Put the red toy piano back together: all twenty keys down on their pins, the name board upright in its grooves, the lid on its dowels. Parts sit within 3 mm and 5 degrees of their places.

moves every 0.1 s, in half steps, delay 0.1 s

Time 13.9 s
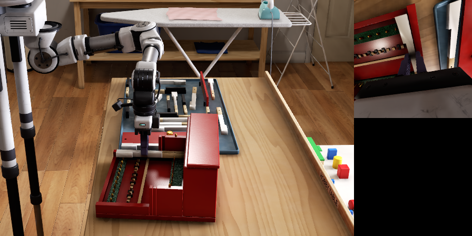C524 R477700632501600499506501600016e475634723

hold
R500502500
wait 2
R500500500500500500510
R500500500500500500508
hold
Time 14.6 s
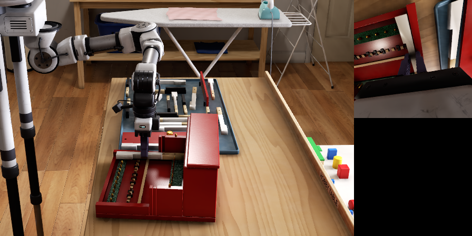C524 R477701632501600499506501600016e475634723

hold
R500498500
R500486500
R503472505
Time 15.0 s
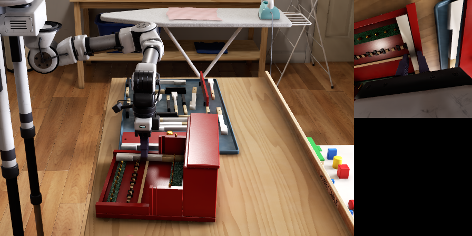C524 R477701632501600499506501600024e475634723

R508464521
R515466542500500500491
R526476573500498500500
R535484594500494500500e488498590
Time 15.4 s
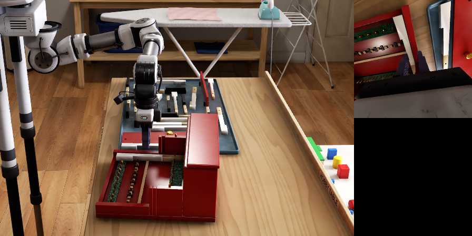C524 R479695636501600499506501600024e474631727

R539492608500484500500
R539496609502476501500
R539496608502468501500
R539496608502464501500
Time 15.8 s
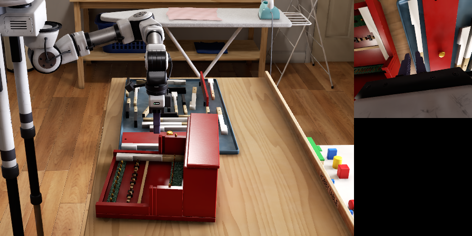C524 R487692658501600499495501600015e471630747

R540496610500460500500
R540496610500458500500
R539496608500456500500
R539496608502454501500
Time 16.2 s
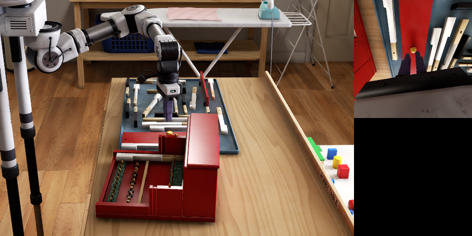C524 R495691680501600499467501594015e462628766

R539496608501452502500e457500560
R540496610499450502500e456502556
R540496610500450500500e459500548
R539496609502450501500
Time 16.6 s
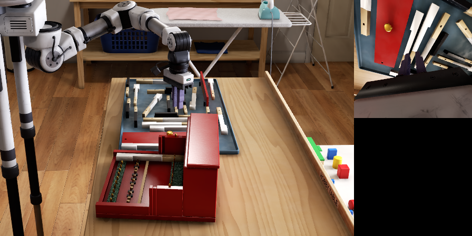C524 R504691703500600499437501578015e453628779

R539496608502450501500
R539496608500452500500
R539496608501454498500
R539496609500456500500
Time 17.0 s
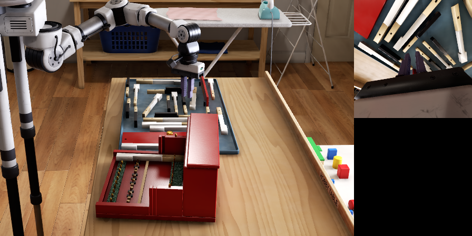C524 R512690726500600500413500550015e445628787

R539496608500458500500
R539498608502460501500
R539498608502464501500
R539496608500468500500
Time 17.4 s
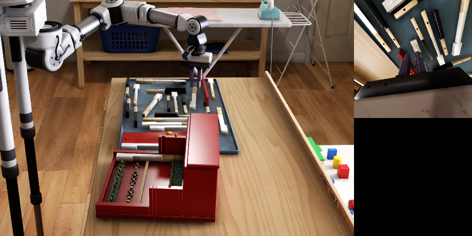C524 R521689749500600500402500521015e440628791

R539496608501474498500
R539496609501482498500
R539498608
R540506606
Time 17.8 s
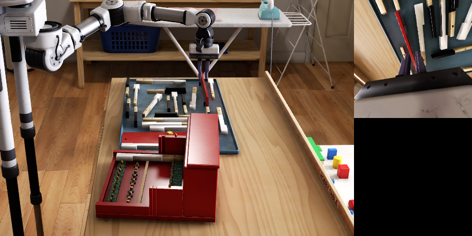C524 R529688772500600500400500501015e440630791

R537520601
R534536589502500501500
R525554564
R517560541
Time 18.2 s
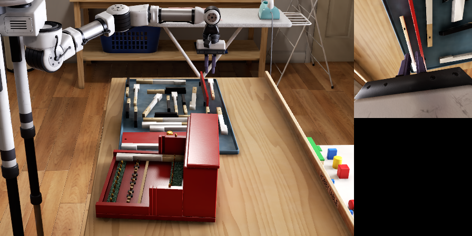C524 R537692793500600499400500500015e447635788

R509550519
R505530506
R500514500
hold
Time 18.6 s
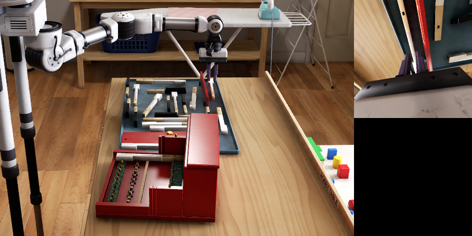C524 R539702799500600500400500500015e450641786

hold
hold
hold
R499508502
R501518502
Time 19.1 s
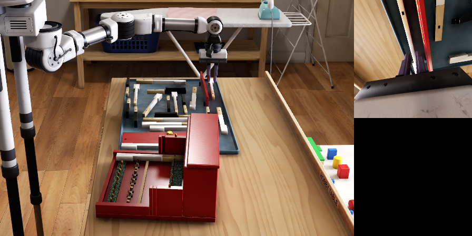C524 R539702798500600500400500500015e449641786

R501526502
R500528500501500498500
R500522500
R500514500
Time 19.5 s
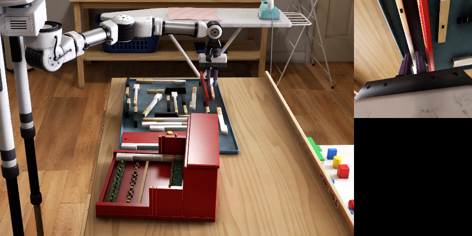C524 R539708799501600500400501501015e449644787

hold
hold
R500500500500500500492
hold
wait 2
